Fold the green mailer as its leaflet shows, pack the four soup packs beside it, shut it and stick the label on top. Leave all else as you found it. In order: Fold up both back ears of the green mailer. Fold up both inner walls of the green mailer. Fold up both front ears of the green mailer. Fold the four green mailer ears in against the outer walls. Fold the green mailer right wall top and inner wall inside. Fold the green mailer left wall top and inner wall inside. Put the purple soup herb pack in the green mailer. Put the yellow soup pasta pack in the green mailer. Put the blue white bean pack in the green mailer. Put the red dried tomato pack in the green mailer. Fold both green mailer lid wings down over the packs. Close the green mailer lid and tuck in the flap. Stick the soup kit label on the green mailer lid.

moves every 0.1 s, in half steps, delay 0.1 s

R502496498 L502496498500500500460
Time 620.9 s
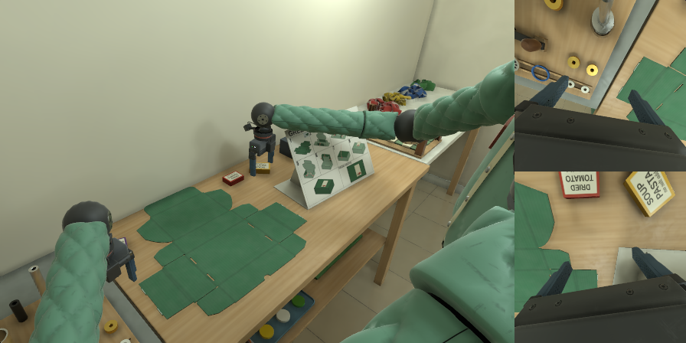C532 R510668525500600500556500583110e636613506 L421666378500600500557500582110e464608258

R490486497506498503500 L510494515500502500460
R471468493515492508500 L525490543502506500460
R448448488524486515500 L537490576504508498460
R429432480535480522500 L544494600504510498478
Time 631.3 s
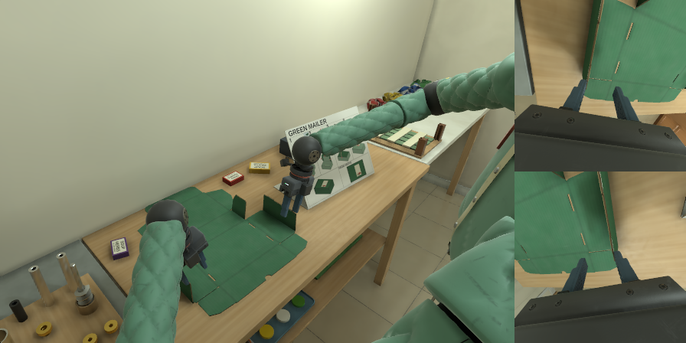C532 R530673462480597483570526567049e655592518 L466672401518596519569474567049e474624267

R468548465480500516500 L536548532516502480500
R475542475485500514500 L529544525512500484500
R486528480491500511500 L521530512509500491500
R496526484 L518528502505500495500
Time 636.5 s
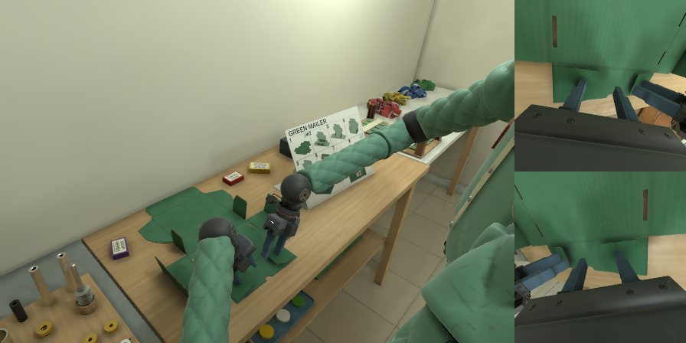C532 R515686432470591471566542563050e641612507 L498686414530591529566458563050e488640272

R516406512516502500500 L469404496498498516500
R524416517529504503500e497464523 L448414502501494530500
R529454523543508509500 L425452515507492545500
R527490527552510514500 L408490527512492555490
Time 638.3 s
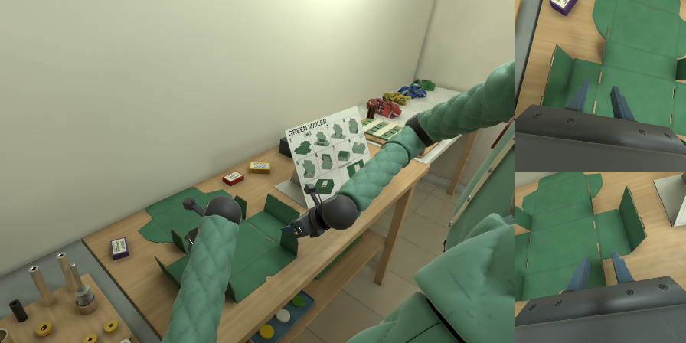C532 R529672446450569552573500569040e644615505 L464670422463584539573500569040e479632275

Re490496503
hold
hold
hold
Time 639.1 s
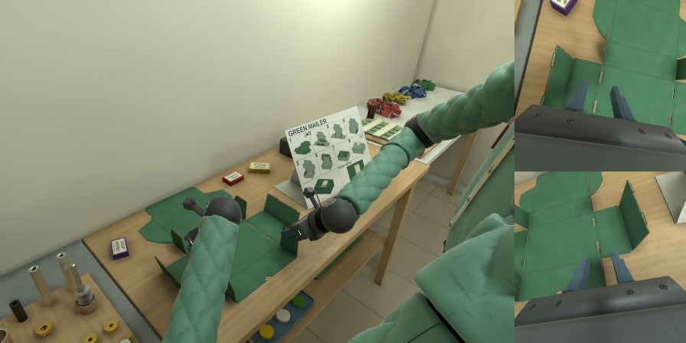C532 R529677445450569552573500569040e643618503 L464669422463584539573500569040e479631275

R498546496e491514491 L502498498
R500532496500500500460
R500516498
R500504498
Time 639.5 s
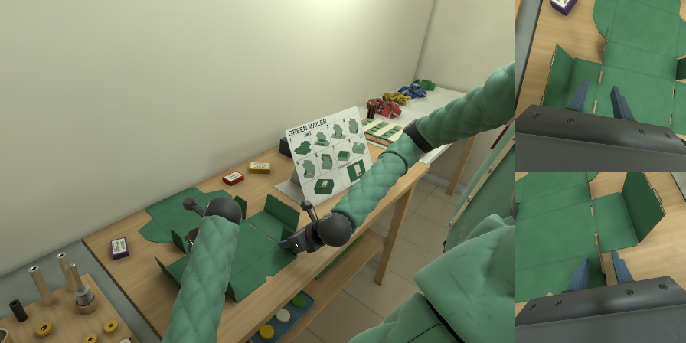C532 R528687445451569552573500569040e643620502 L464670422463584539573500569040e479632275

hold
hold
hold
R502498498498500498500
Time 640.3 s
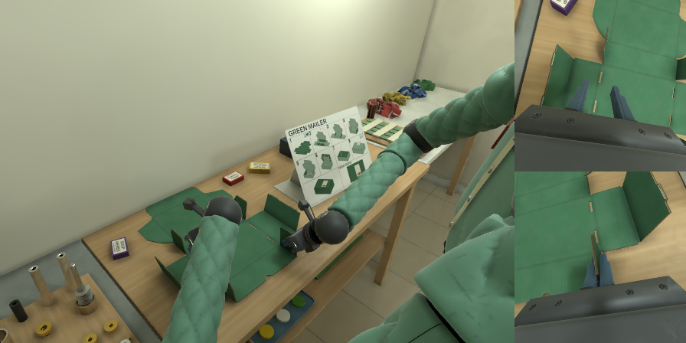C532 R527686445454574549573500569002e642619502 L464669422463584539573500569040e479632275

R491490509462500464500e473464525
R491492511459500460500e468466522
R489494511457500459500e466470518
R489496513455502457500e461476513
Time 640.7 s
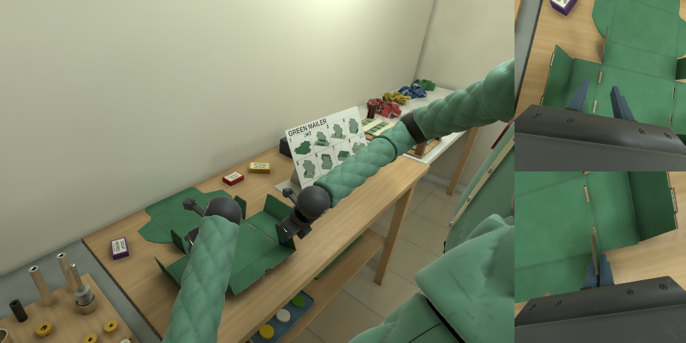C532 R525685447478595523572500570003e637610508 L464670422463584539573500569040e479632275

R489498511455502457500e457486507
R489500513455502457500
R489502513455502457500
R487504512455500457500 L502500498
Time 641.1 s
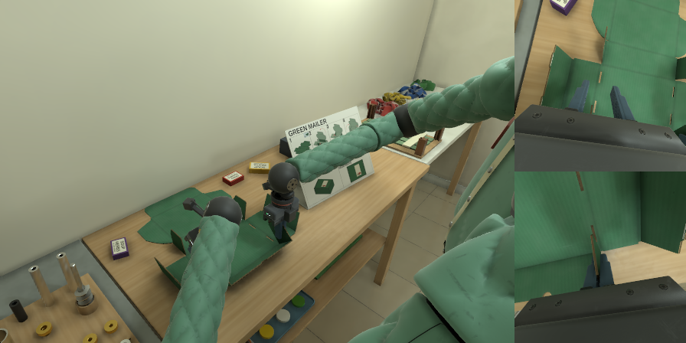C532 R523684450508599491572501569002e629608509 L464670422463584539573500569040e479632275

R489508511457500457500 L502520498
R489508509461500460500 L502544498
R491508507466502466500 L502560498
R495508505470500471500 L502562498
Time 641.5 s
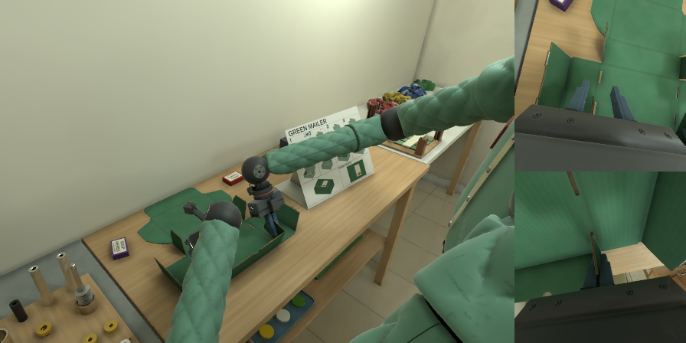C532 R520685452535587464572500569002e621611506 L464675422463584539573500569040e480633274

R496508504475500477500 L502560498e513514507
R498506502482500484500 L502550496e509510507
R500504500491500491500 L500536496e507508507
R502502500498500498518 L502520498e505506509
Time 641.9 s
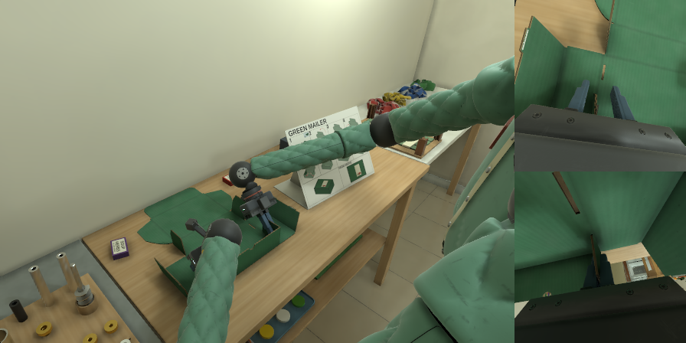C532 R519687454550569448572500569002e612615501 L464689422463584539573500569040e484637274

R502500498
L502504500
hold
R498496502502500500520
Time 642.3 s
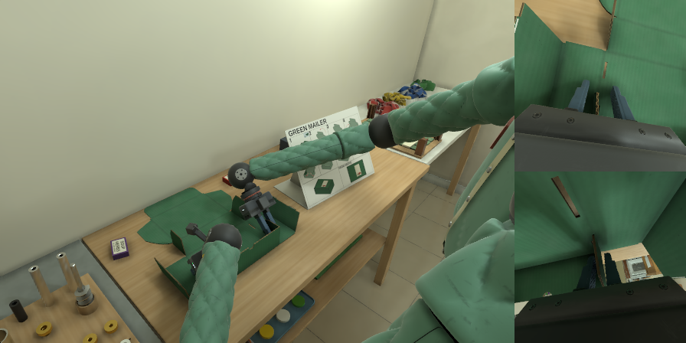C532 R519687454550569447572500569020e613615501 L464690422463584539573500569040e484637274

R487480514
R473462529500500500500 L500502498502498502500
R457452547496500498500e445460510
R445452561493500495500e423440513
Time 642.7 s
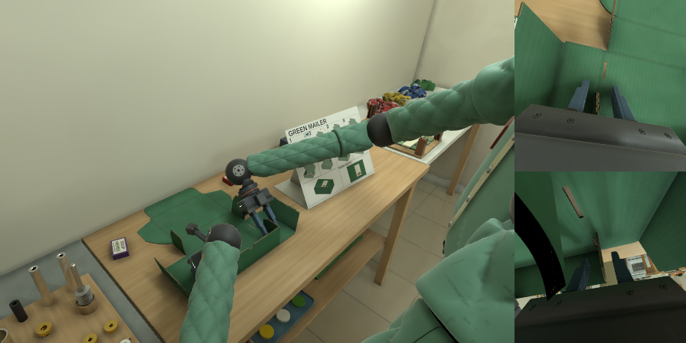C532 R516683457550569448572500569040e610613502 L464690422463584539573500569040e484637274

R436456572493500493500e406434507
R434466574491500491500e395438496
R434470574489500489500e387444481
R436470572491500489500e382448470
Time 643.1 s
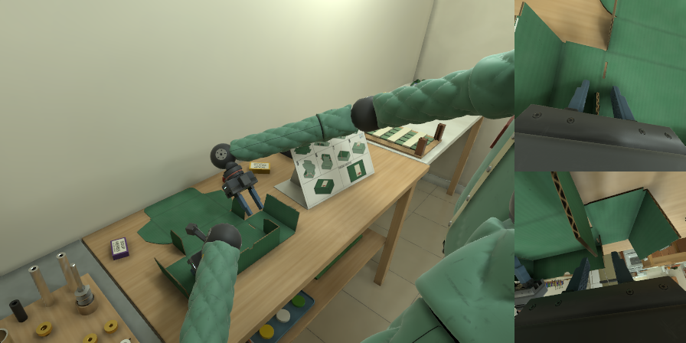C532 R501675473554562443573500569040e589597504 L464690422463584539572500569040e484637274

R450476556493500493500e399462465
R470484536496498496500e426478468
R488492518e453492475
hold
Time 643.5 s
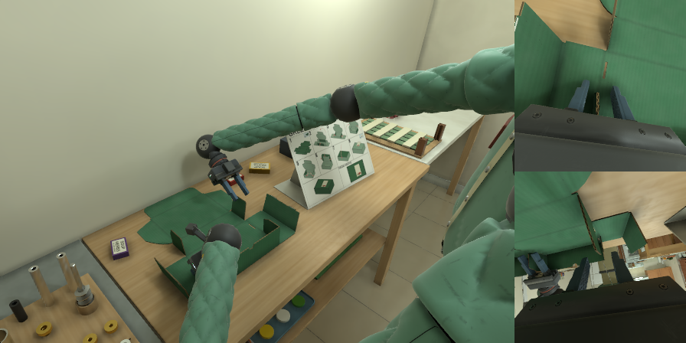C532 R491671484557556440572500569040e576590500 L464690422463584539572500569040e484637274

hold
hold
R500518496
R498540496
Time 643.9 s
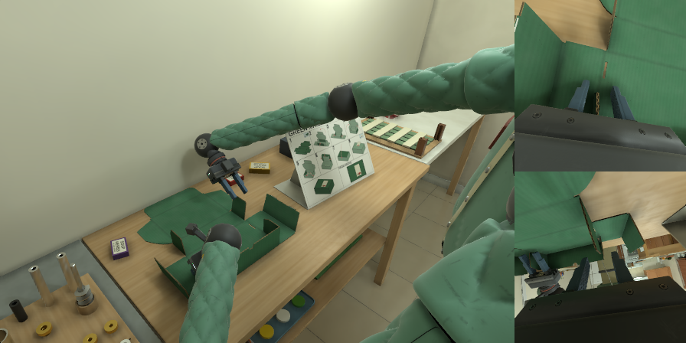C532 R491671485557556440572500569040e575591499 L464690422463584539572500569040e484637274

R497552494500498500500
R498552496
R499546494
R502532496502498500460
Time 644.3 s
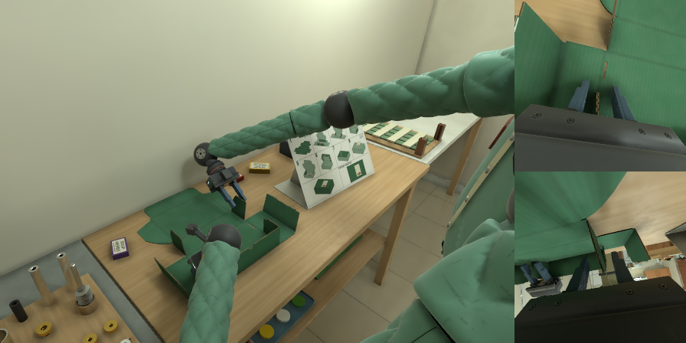C532 R490682484558556440572500570040e571597493 L464690422463584539572500569040e484637274

R502516496
hold
hold
hold
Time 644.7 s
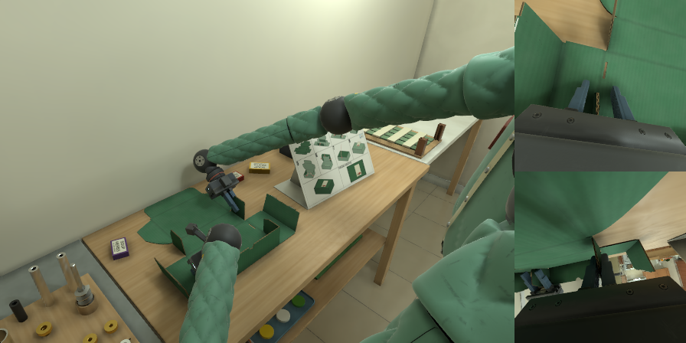C532 R490686484558556441571500570003e569598491 L464690422463584539572500569040e484637274

hold
R504496500500500502500
R504494500507500507500
R506492497516500514500e514480520
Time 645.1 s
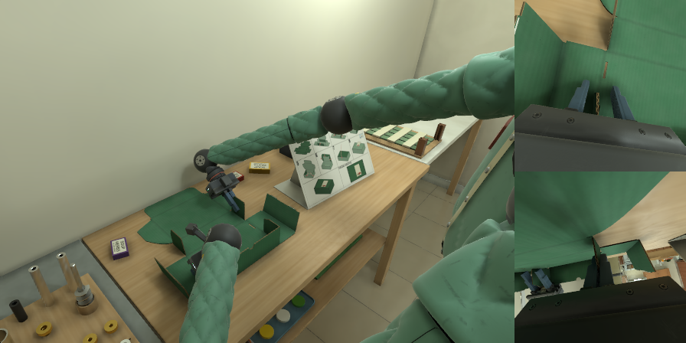C532 R490686484557557441571500570002e570598492 L464690422463584539572500569040e484637274

R509488495525500523500
R513488492532498531500
R515488490538498536500
R515488488541498538500
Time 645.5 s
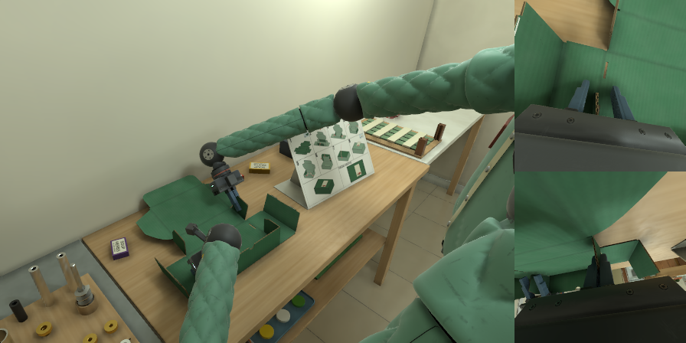C532 R492684482546576453572500570002e581591502 L464690422463584539572500569040e485637274

R516490484543498541500e566462547
R516492484545498543500
R516494482545498543500
R516498482545498541500
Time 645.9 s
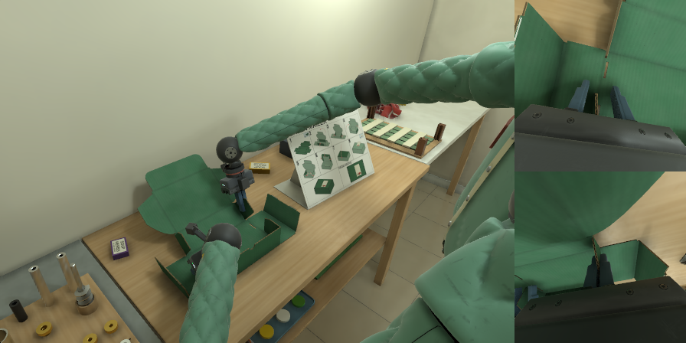C532 R495683479515598485572500570002e602582516 L464690422463584539573500569040e484637274

R518500482545498541500
R518504480543498541500
R516506480543498541500 L498506502
R514508482541498538500e522522497 L496506504
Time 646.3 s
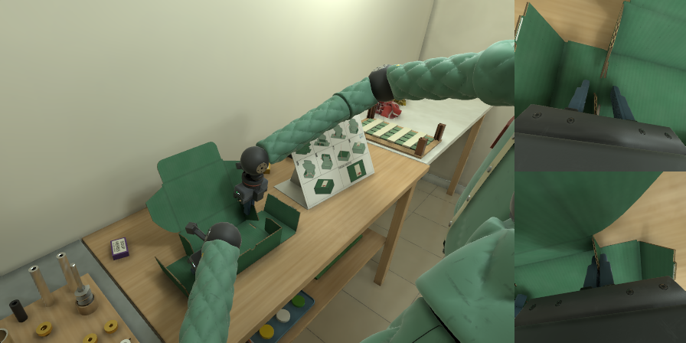C532 R498683476487598513572500570002e610580519 L464690422464585539573500569040e484637274

R512510484536498534500e513526494 L496506504502498504500
R510510485532498531500 L496506504
R509508487525498523500 L499504506
R505506491518500516500 L499506506502496504460
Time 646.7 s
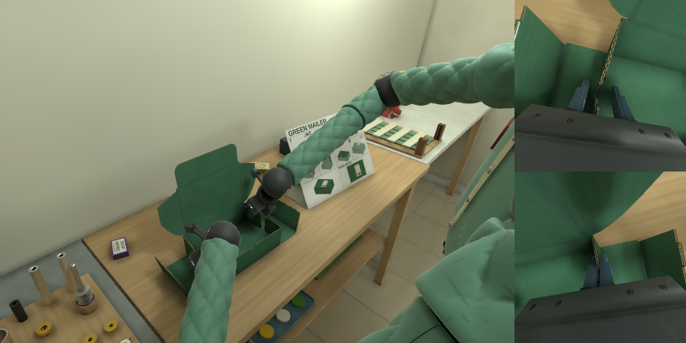C532 R501685473462584538571500570002e616587518 L463690424464585538572500569040e484637276

R503504494509500509500 L498504502
hold
hold
R502500498500500500500
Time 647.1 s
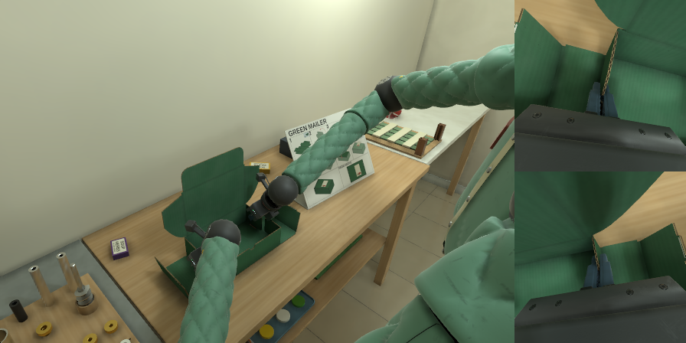C532 R501685473459581542571500570002e617589517 L463690424463585538571500570003e484637277

L500504498502500502500
R500500498500500500518
hold
R500500498
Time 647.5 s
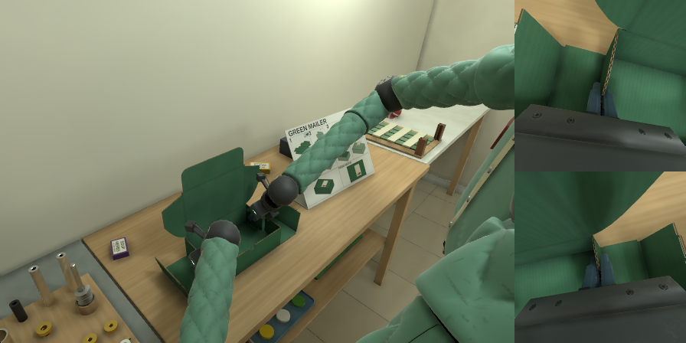C532 R501685473459581542571500570020e617589517 L463690424463584538572500570002e484637277

hold
R504494496500500500520
R514472484
R527448475498500498500e509478511
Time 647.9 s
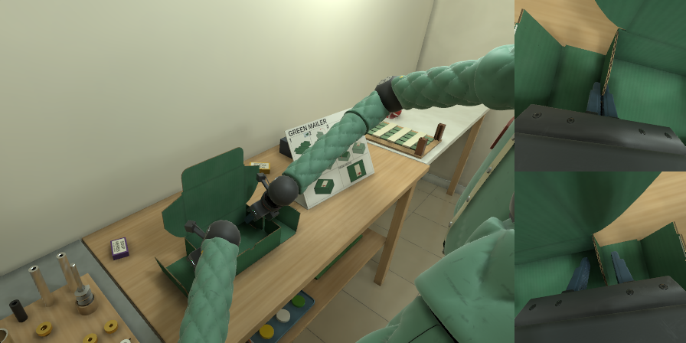C532 R502683472459581541571500570040e618589517 L463690424463584538572500570002e484637277

R543430475485498494500e529456521
R554426484470496487540e554440530
R555444504456494481540e566436529
R548464519447492478540e565438525
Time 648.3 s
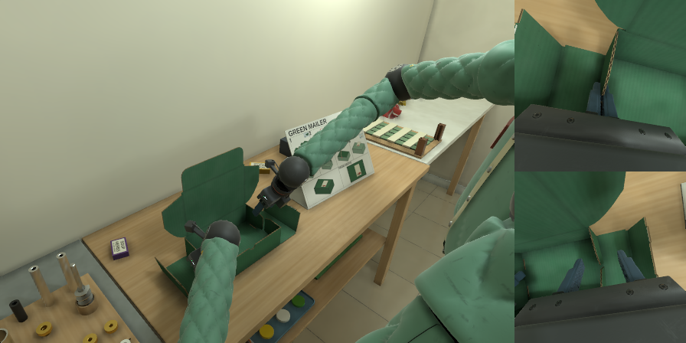C532 R512670469465591524570508571080e629577523 L463690424463584538572500570002e484637277

R541480525443492476530
R535496524445494478500
R517538510458496485500 L500504498
R502580496475498491500
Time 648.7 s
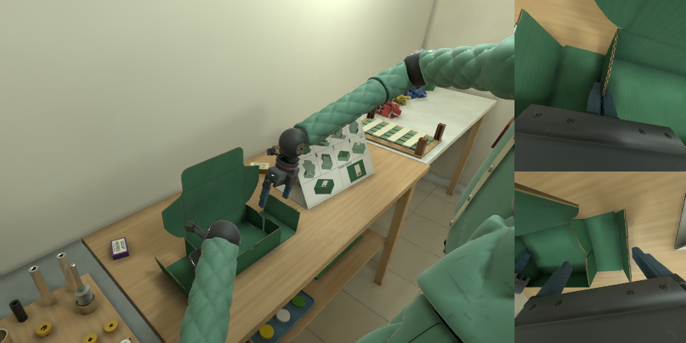C532 R519671474479597487569524569110e639571526 L463690424463584538572500570002e484637276

R493580489487498495500e462538488
R493552493
R497522494
R502506496
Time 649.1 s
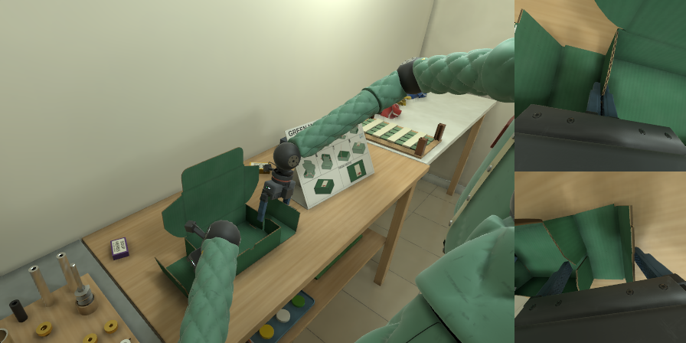C532 R518684472481596481569526568110e635576524 L463690424463584538572500570002e484637276

hold
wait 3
R500496498
hold
R500496498
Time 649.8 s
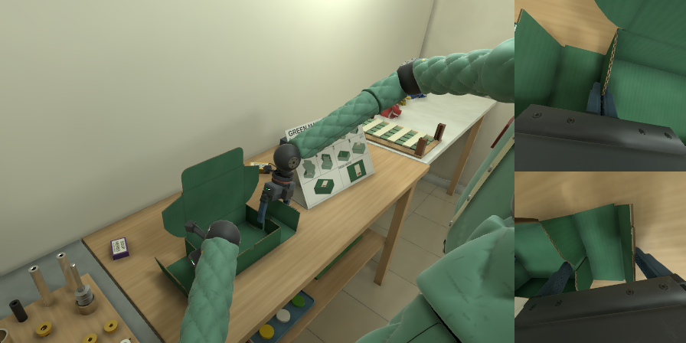C532 R518684472481596482569526568110e635576524 L463690424463585538572500570002e484637277

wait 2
R497514490
R492528485500502500500
R492526485
R491512489
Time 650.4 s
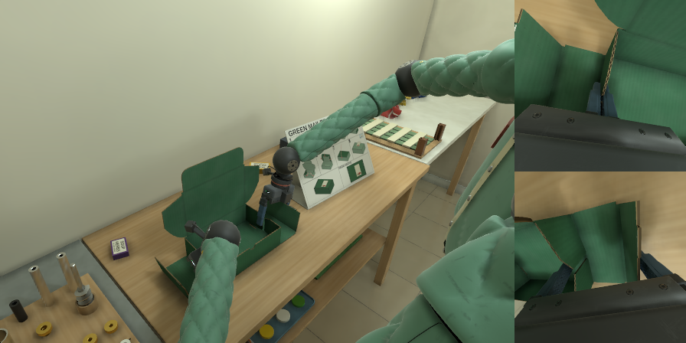C532 R517688471481596481569526567110e632579523 L463690424463585538572500570002e484637277

R491504489
R488500487500500500500
R490494487
R493484489
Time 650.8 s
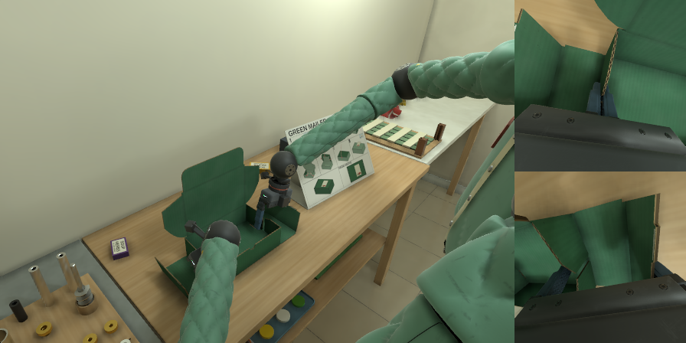C532 R516689470482597483570525567110e630580522 L463690424463584538572500570002e484637277

R492468487
R490456485
R486450482e486484504
R481450478e480482504
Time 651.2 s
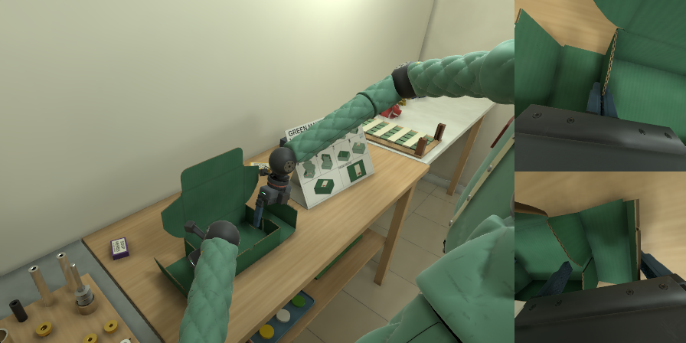C532 R515684469482597483570525567110e630578523 L463690424463584539572500569002e484637276

R475452473
R477458475
R504474498495500505500
R531494527493500509483
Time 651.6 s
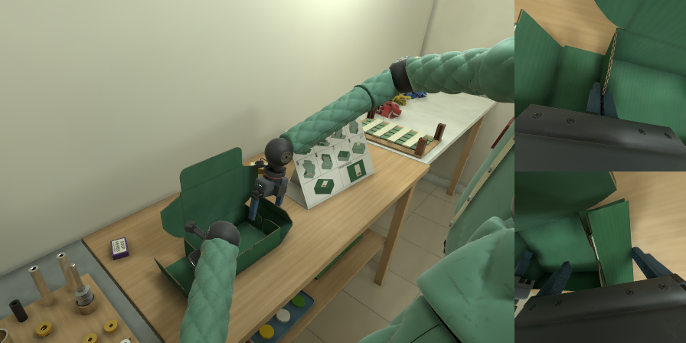C532 R511674465482597482570525567110e629574524 L463690424462584539572500570003e484637276

R540520536
R533544526496500504500
R525556521e509520495
R518556516498500502500e501520494
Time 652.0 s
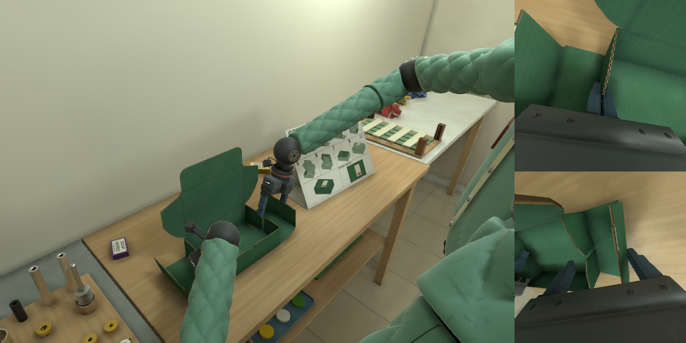C532 R517679471479595479569530566093e636575524 L463690424462584539572500570002e484637276

R495534493496500504500e485520494
R477516475495500505500
R468478467493500507500
R473448473491500511500
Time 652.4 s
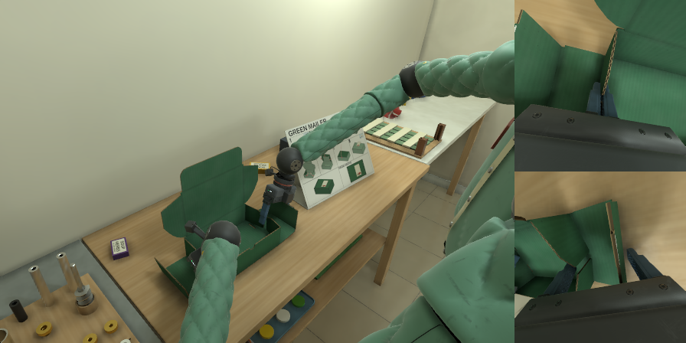C532 R516687470476594476567534565095e636579523 L463690424462584539572500570003e484637276

R470430467482500520500
R465428460473500529500
R470444465468500534500
R479458476468500534500e536516494
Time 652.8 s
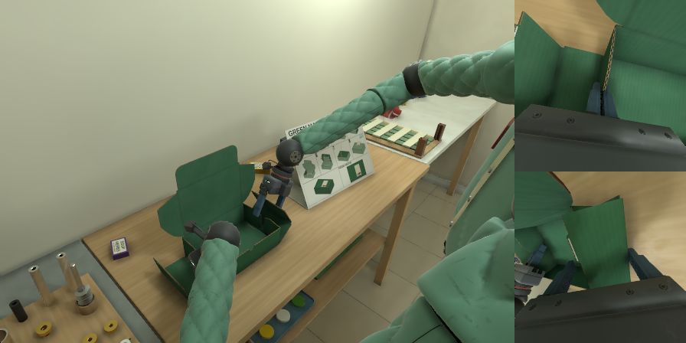C532 R511675465465587466562549561093e640578524 L462689424462583540572500569003e484637276

R482476482473500529500
R482488484480502520475
R488496487489502511500
R495496493
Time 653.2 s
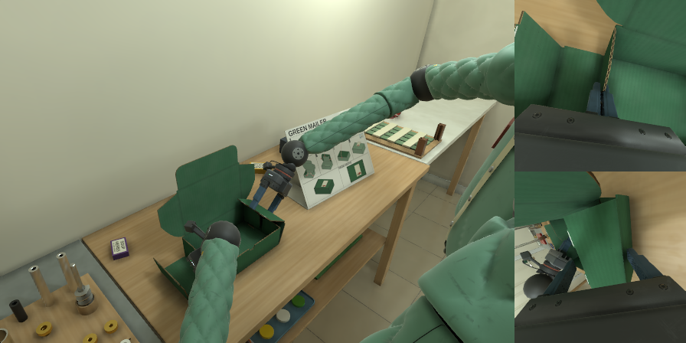C532 R507670461448569450550572548093e646582522 L462689424462583540572500570003e484637276

hold
hold
hold
R502500496502500498500
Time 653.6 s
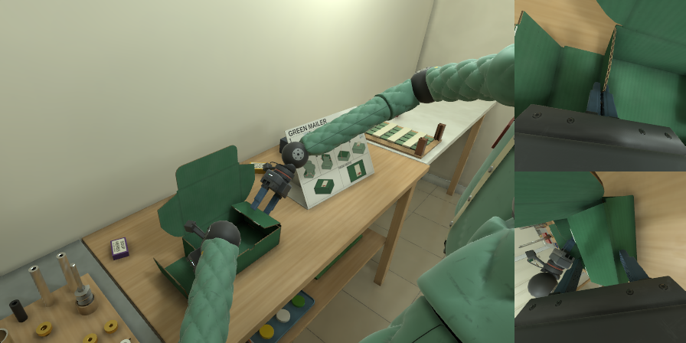C532 R506670461447568449549573547069e647583522 L462689424462584539572500570003e484637276

R499512492514498484500
R497524490527498471496
R493524493532500466500
R493524495534500464495e407484501
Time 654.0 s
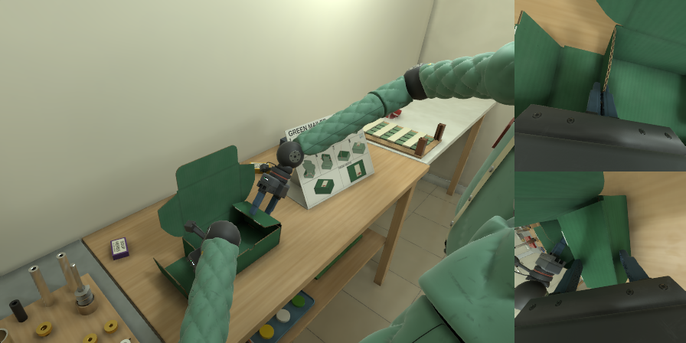C532 R506674460460583461560556558064e636579523 L462689424462584539572500570003e484637276

R498524496534500466500e407488497
R500524498533500468495e412494492
R504526500531500468500e414498488
R506526503531500468490e412498484
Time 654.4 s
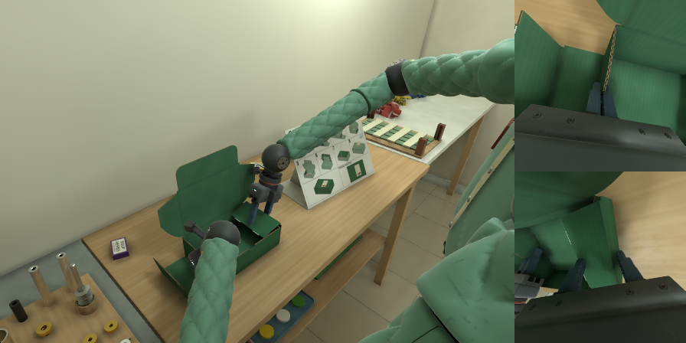C532 R506679460479596479569529567059e624577523 L462689424462584539572500570003e484637276

R509526507533500468500e409500480
R511522509535500468486e411500478
R514524513533500474500e425504479
R514524513531500486497e446504482
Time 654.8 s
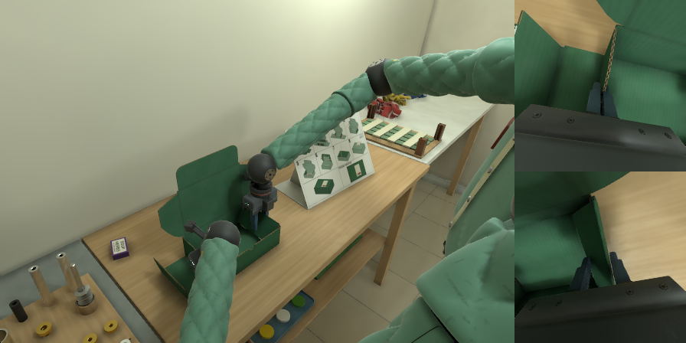C532 R507684462501600503571497570035e607576519 L462689424462584539572500570003e484637276

R512522515529500507500
R508514515527498525489
R506506515524496535500
R501502510523496538490
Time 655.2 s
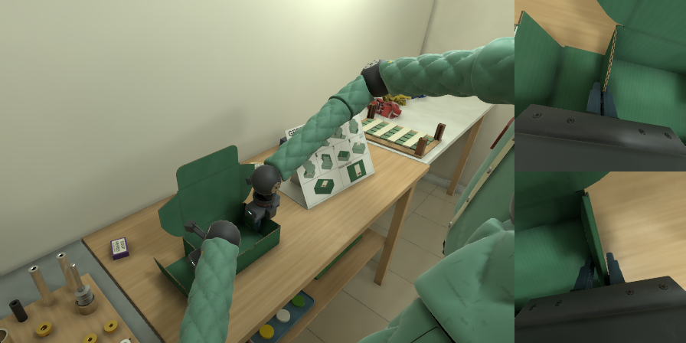C532 R508688464489597523572492569022e605577518 L463689424462584539571500570003e484637277

R499502510520498536493e528520501
R497504506518500530492e518520498
R498504504512500519500
hold
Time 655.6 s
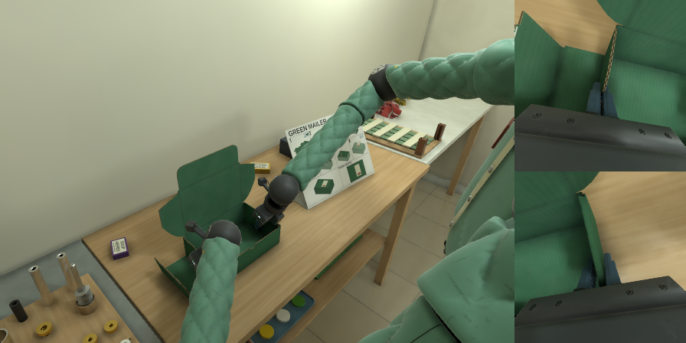C532 R508688465468589533572500570012e611581519 L463689424462584539571500570002e485637277

hold
R502502500
R502512502502502500497
R502522502
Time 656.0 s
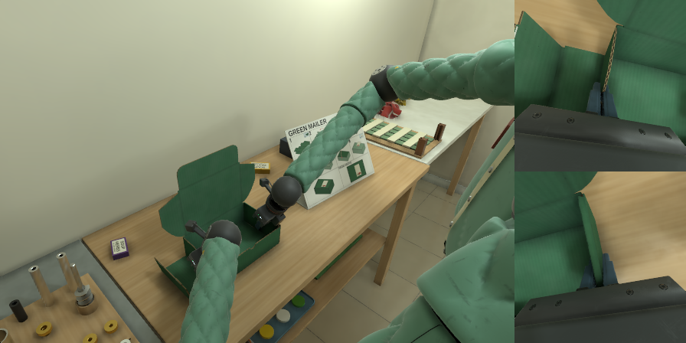C532 R508688466467589533571500570010e611581519 L463689424462584539571500570002e485637277

R502532502
R504538502
R504538502
R504538504
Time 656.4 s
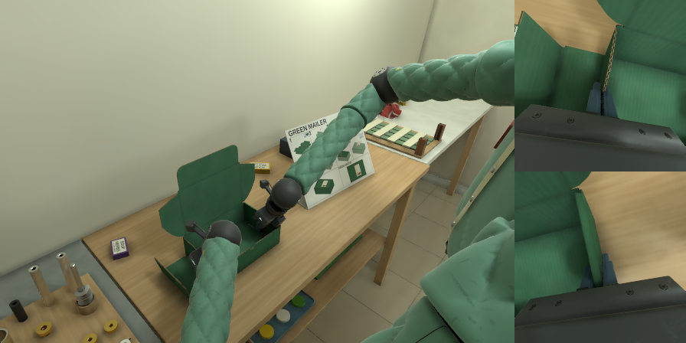C532 R508690466468589533572500570010e611582518 L463689424462584539571500570002e485637277

R502536504
hold
hold
L500498500500500500500
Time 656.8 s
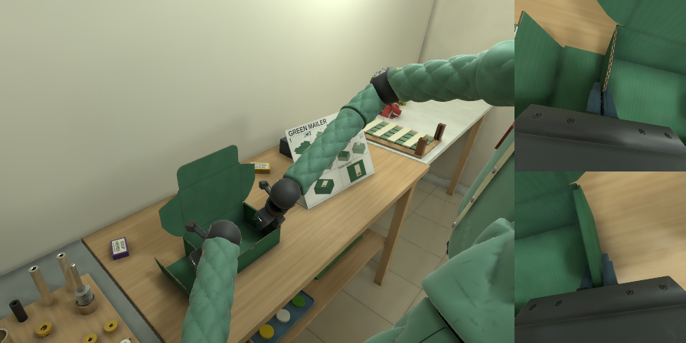C532 R508691465469590532572500570010e611583518 L463689424462584539571500570002e485637277

hold
hold
hold
hold
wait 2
